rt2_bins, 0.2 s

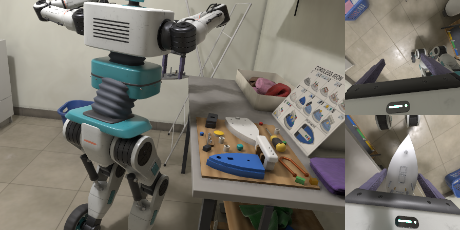R 469 9 91, -1 0 -100, 24 97 -1, 110. L 301 356 212, 0 0 -100, 0 -100 0, 128. Base. Camera -909 -707 451, 84 42 -36, 48 -87 10

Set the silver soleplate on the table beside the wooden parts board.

0 127 129 112 128 128 128 56 128 128 128 128 128 128 0 128 128 128
